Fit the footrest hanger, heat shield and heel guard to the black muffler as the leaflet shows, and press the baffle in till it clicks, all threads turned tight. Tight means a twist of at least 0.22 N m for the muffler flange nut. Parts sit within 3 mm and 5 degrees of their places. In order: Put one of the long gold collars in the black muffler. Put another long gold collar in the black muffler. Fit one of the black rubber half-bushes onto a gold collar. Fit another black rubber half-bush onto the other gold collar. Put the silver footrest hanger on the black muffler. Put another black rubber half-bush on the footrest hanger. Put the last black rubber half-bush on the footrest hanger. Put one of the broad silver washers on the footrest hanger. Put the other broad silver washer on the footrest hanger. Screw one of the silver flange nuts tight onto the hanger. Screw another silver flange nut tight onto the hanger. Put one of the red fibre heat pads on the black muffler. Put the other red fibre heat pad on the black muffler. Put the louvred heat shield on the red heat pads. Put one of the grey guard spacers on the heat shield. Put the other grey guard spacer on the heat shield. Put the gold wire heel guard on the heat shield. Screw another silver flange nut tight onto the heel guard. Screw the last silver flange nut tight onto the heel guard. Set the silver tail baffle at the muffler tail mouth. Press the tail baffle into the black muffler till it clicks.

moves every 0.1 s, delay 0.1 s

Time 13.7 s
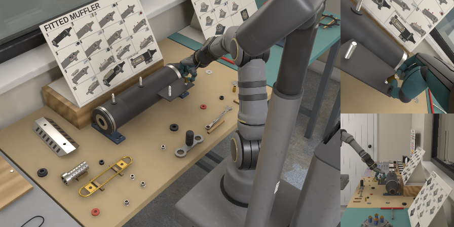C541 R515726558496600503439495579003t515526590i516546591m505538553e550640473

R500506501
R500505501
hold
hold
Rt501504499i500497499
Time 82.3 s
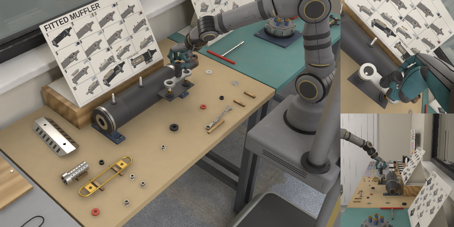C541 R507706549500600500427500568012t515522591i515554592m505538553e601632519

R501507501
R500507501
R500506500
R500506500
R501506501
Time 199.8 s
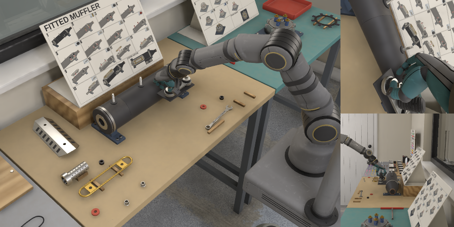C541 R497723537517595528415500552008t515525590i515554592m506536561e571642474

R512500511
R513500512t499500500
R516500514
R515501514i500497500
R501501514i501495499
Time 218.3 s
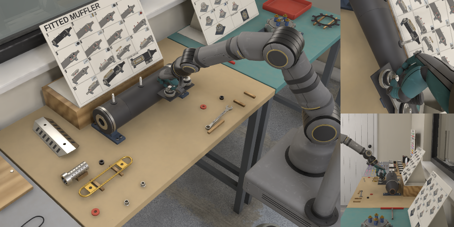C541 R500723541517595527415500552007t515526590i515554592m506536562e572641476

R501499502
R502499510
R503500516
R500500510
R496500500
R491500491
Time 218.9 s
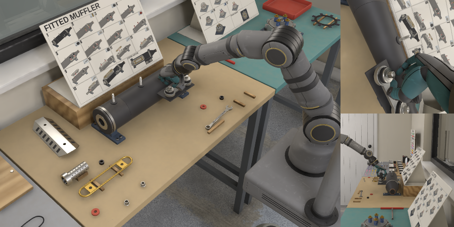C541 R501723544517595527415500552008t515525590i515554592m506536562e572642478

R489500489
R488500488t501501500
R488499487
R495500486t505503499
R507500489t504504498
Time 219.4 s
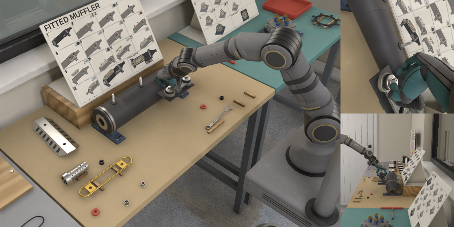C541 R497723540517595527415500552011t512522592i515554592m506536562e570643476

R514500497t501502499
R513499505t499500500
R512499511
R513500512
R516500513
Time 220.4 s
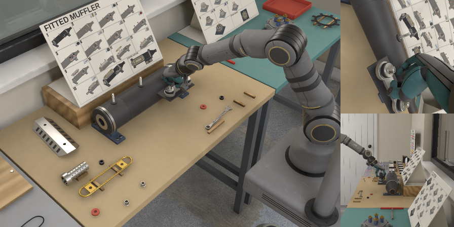C541 R503723544517595527415500552008t515525591i515554592m506536562e573641478

R490499489
R491500487
R489500487
R488499486t504502499
R496499484t507503498
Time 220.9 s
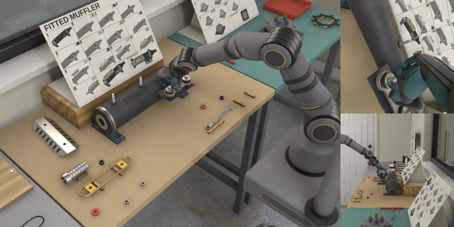C541 R499723542517595527415500552010t509523592i515554592m506536562e571643477

R504499484t509504497
R512500496
R513500506t500501500
R512500511
R513500512t498499501
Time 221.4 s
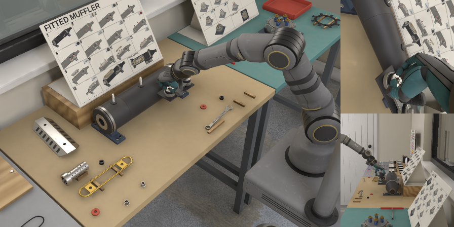C541 R500723538516595528415500552007t516526590i515554592m506536562e573641474

R515500513t499499500
R514500512
R500500504
R487500497
R485500495
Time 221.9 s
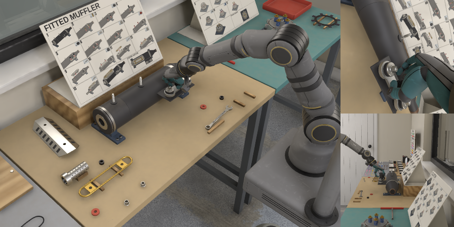C541 R504723542517595527415500552008t515525590i515554592m506536562e574640476

hold
hold
hold
R500500501500501500500t500499500i500501500
R501500501500501501500
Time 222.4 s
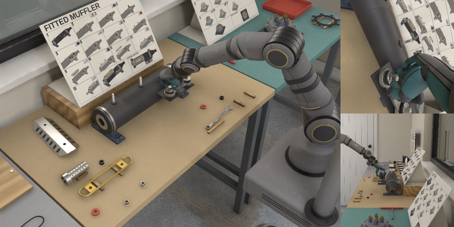C541 R500723541517595527415500552008t515525590i515554592m506536562e572641476

R501501501495491501500e509497514
R502501501489478502500e520496534
R501500503485469502500
R500499503484466504500e526506552
R499499502484467504500i500501501
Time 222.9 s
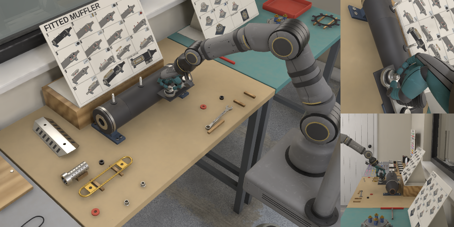C541 R500724541510598518404504529009t515524590i515554591m506536562e577641485

R499498501485471505500
R499498501488476504500
R499498501491483503500
R500500501494489502500t500503500i500497500
R500500500t500505500i500495500
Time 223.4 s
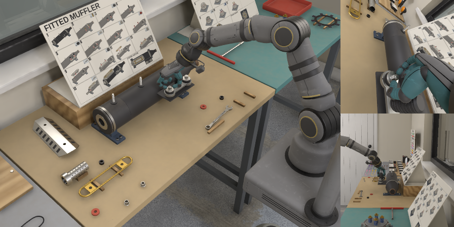C541 R500724540501600502400501491009t515524590i515555592m506536562e584646502

Ri500495500
Ri501495500
Ri500499500
Rt500502498i501495497m500500499
Rt502511493i503487491m500500498
Rt503518488i505481486m500500497
R501499501500501501500t503519488i505480486
R501499500500508501500t503520487i505479485m500500497
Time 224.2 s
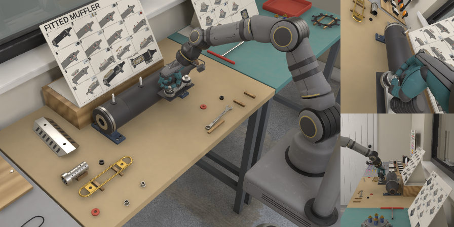C541 R500724540500600500401500488002t515529590i515549591m506536560e584648504

R502500500501514502500
R502500500501519503500m500500497
R502500500501520503500i505479484
R502500501501521503500
R502500501501521503500m500500497
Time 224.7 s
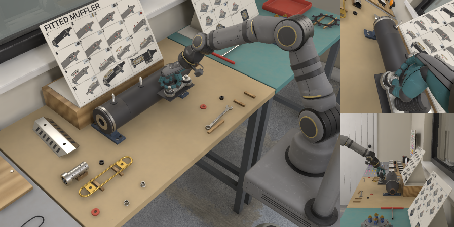C541 R500724540496600502401496511001t513529590i515549592m506537556e585644499

R502500500501521503500
R502500500501521503500
R502501500501520503500
R502501500501520503500i505478483m500501499
R502501500501521503500
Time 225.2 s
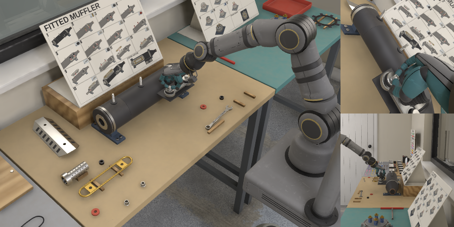C541 R500724540493600505410491542001t513530590i515550593m506537554e584640491

R502501500501520503500
R501501500501516503500
R501501500501511502500
R501501501501508502500
R501501501500507501500
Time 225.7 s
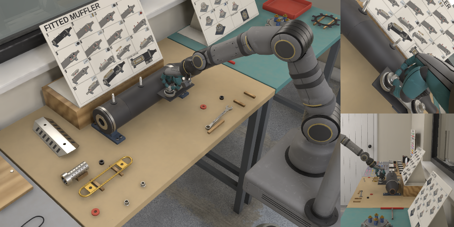C541 R500724540490599509423487562002t512530590i515550593m506538553e578639480

R501501501500507501500
R501501501500508501500
R502501501500508501500
R502501501500507501500
R501501501501507501500t508520487i505477481
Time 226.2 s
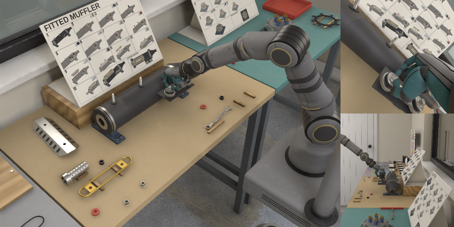C541 R500724540489599510430485570002t511530589i515550593m506538553e575640475

R501501501501507501500
R501501500501507502500
R500501499500508502500
R499501498500512502500
R498501498501516503500
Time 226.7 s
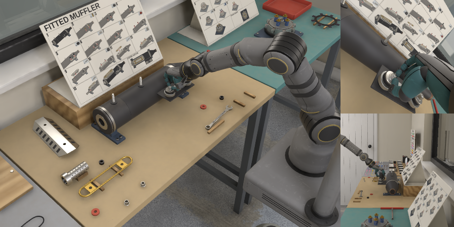C541 R501724541488599511440484578001t515530590i515549593m506538553e571641469

R498501497501519504500
R497501497501520504500
R497500498501520504500
R497500498501519504500
R497500498501515504500
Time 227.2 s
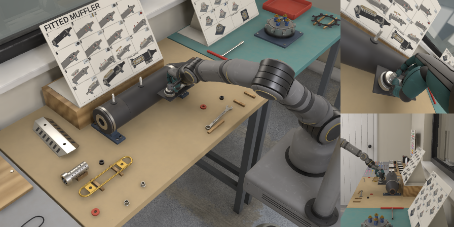C541 R501724540487598516466481592001t513530589i515549593m506538553e562650454

R496500498501511503500
R496500498501508502500
R496500498501507501500
R496500498501506501500t507519488i506479482
R496500499500506501500
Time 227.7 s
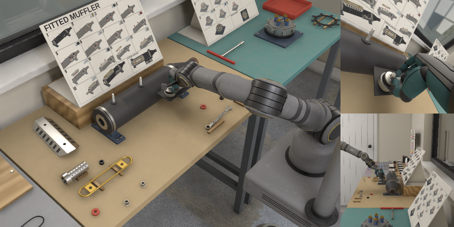C541 R501724540486597519482479596000t513530589i515548593m506537553e558659446

R496500499500504501500
hold
hold
R500500501500500500500
hold
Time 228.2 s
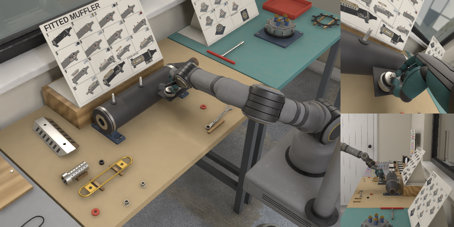C541 R501724540486597520487478597000t513530589i515548593m506537553e556662444

hold
hold
hold
R500500501
hold
Rt507521487i506479482
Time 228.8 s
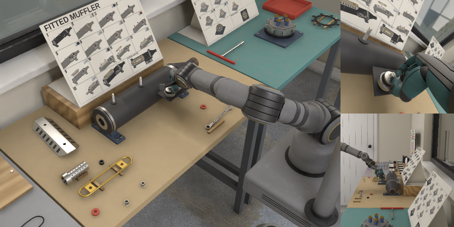C541 R502724540487597520487478597000t515531590i515547592m506537552e556662444

hold
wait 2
Rt504517490i505482486
Rt502508496i502492495
Rt500499500i500501500m499500500
Rm500500501
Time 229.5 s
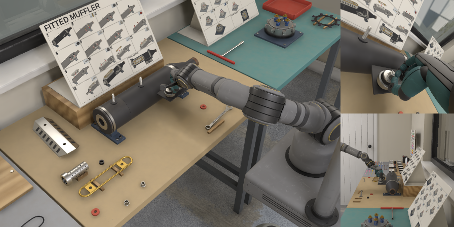C541 R503724540487597521487477597000t517531590i517546592m505537552e557662443

Rt499498499i498502499m500500501
Rt500498499i499502499
Rt500496500i499505500
Rt499493501i499508500m500500504
Ri499507500m500500505
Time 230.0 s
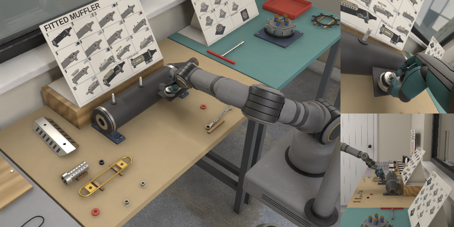C541 R502724540486597520487478597004t516527590i515551592m505537552e556662444

Rt499498500i500503499m500500509
R501500501500499500500
R500500502498487497500i500499500m500501507
R498501502496473494500m500502507
R498502502495462492500m500502506
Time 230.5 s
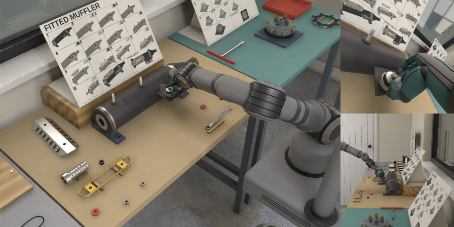C541 R501724540487597518478479595010t515524590i515555591m505536563e557660445

R497501502495457491500t500500501m500501501
R497499502496456491500m500500499e544464577
R497497503497457492500m500498497e538480567
R497496502497457492500t499498503m500500498
R497496502496456493500t499498503m500500498
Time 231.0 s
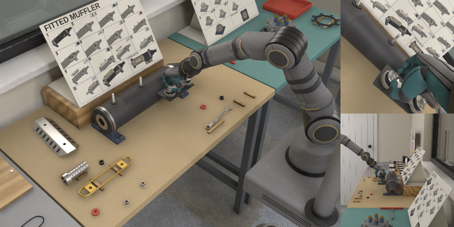C541 R500725540494600505423493564008t515525589i515555591m505537564e573641475

R498496502496465495500
R499497502497479498500
Rt500500499
Rt500501499
R500500500500500500500
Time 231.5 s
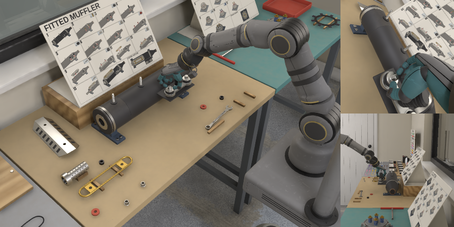C541 R500724540500600500405500530010t514523591i515555592m505537563e578642489

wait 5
R500500500
hold
hold
hold
R500499500500502500500
R500499500500501500500
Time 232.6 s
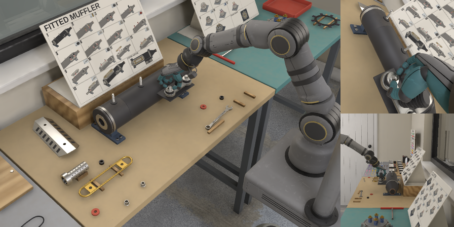C541 R500724540500600500405500531010t514524591i515555592m505537563e578642489

R500500500500491500500
R500500500500481500500t500502500i500497500e500505512
R500500501500482500500t500504499i500495500
Ri501495500
Ri501495500
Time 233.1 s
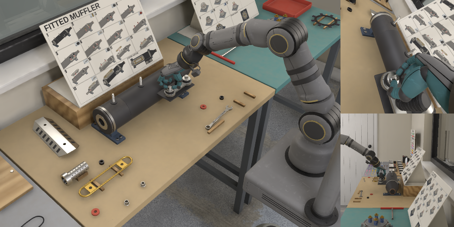C541 R500724540500600500401500515006t514526591i515552592m505537563e578643491

Rt500502500i500495500
Rt501501499i501496498m500500499
Rt501510494i502489492m500500497
Rt502518488i504483486
R501499501500501500500t503520488i505481486m500500497
R501499500500507500500t503522487i505480485m500500497
R501499500500514500500
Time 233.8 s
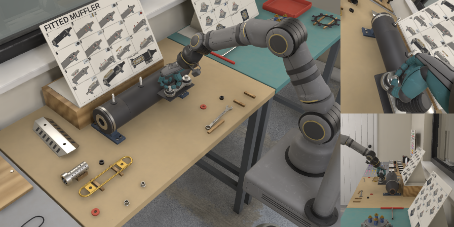C541 R499724540500600500401500515002t515528590i515549591m505537559e578643492

R501500501500519500500m500500497
R501500501500520500500t504521486i505479484
R502500501500521500500
R502500501500521500500m500500498
R502500501500521500500
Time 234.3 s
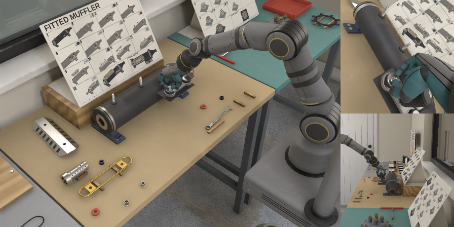C541 R499724540500600500409500542002t512529590i516549592m506537556e577641486

R502500501499521500500
R502500501500521500500m500500498
R502500501500521500500
R502500501500517500500
R503500501500512500500
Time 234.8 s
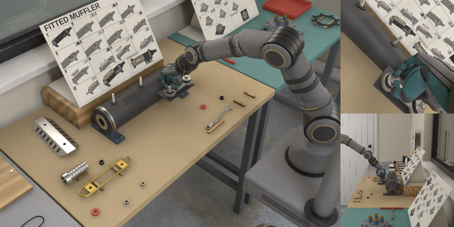C541 R499724540500600500427500568002t509529590i516549592m506537553e572642477

R503500502500509500500t510521485m500501499
R503501502500508499500
R503501502500508499500
R503500502500507500500
R503500502500507500500
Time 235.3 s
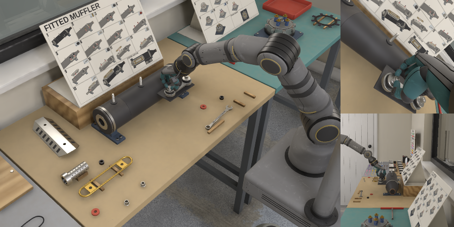C541 R499724540500600500437500577002t509529590i516549592m506538552e569643471

R503500501500508500500
R503500501499508499500
R503500501499508499500t511522484
R503500502500508499500
R503500501500508500500
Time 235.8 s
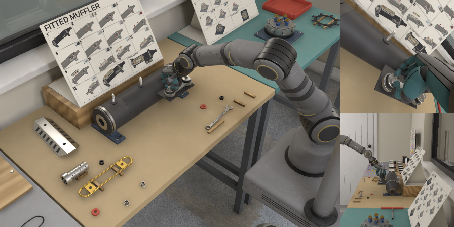C541 R499724540500600500446500584002t509529591i516549592m506538552e566645468

R504500501500507500500
R504500502500507500500
R504500502500508499500
R504501502500508499500
R504501502499508499500t509522484
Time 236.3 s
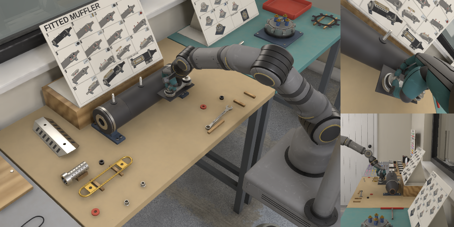C541 R499724539499600500455499589003t512528591i516549593m506538552e564647464

R504501502499508499500
R504501502499512499500
R507501501500517499500t500515491i504480484
R507499499500520500500i504481487
R507498497500520500500t497512492
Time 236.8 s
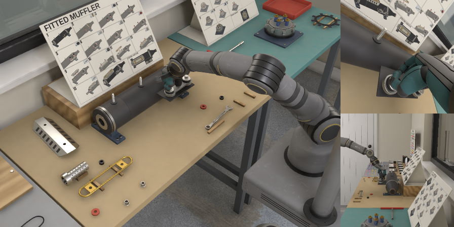C541 R498724540500600500472500596000t522541586i517543589m506538552e560652461

R507499498500514500500t497512491i504481487
Rt497512490i505480485
Rt497512490
Rt496511491i505481484
Rt492488509i499502501m500499503
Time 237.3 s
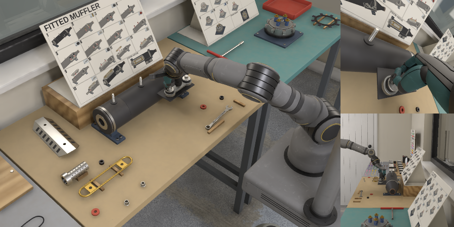C541 R498723541499600501488499599000t522549581i516540591m506538552e556656458

R502498499500500500500i500502501m500499506
Rt493488509m500499507
Rt494495505i501493495
Rm500500502
Rt494494505i501495495
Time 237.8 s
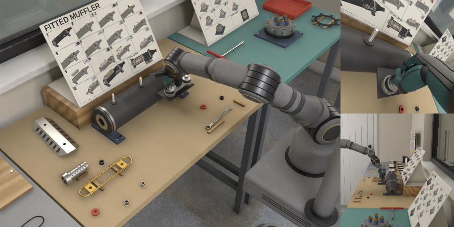C541 R498723540499600501488499599000t523547583i517542593m506537559e556656458

Rt494494505m500500497
Rt494493506i499496496m500500498
Rt494487508i498502498m500500501
Rt493480508i497509499m500500504
Rt494479508i498511499m500500505
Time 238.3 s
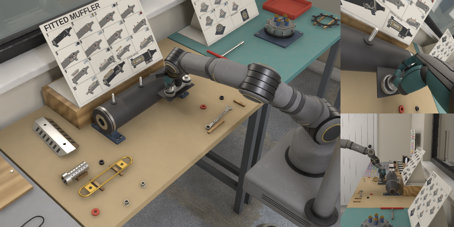C541 R499723540499600501488499599000t520544583i517544593m506537558e556656458

hold
Rt498489503i499505499
Rt499492503i499502500
Rt499493503i499501500
R501502500500490500500t499494503
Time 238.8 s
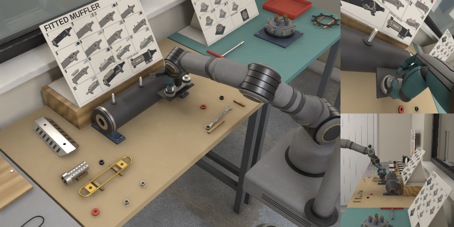C541 R498722541499600501488499599008t515525589i515555592m506537563e556656458

R502503500500475500500
R504504501499462499500
R504502501499456500500t500501500
R503500501500455500500t501503499
R502499500500455500500
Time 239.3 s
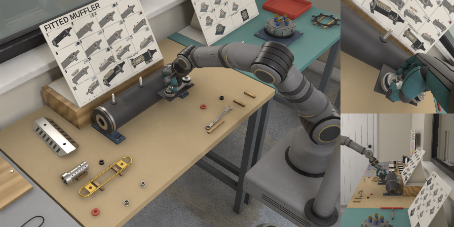C541 R499724540500600499445501583012t514521591i515555592m506537563e564647467

R502499500500454500500t500502500
R502498500500454501500t500501500i500498500
R501498500500464502500t500503499i501495498m500500499
R500497500499479502500t500504498i501493497m500500497
Rt500499500i501498499m499500500
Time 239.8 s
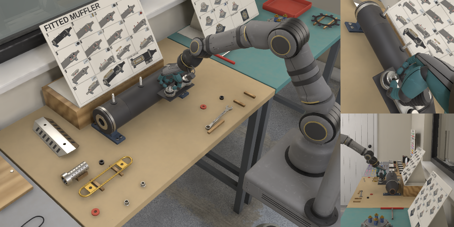C541 R500724540500600501406500534008t515525590i515555591m506537562e578641488

Rt500498501i500502501
Rt500498501m500500502
hold
R501500500500501500500
R501500500500503500500
R500500500500500500500
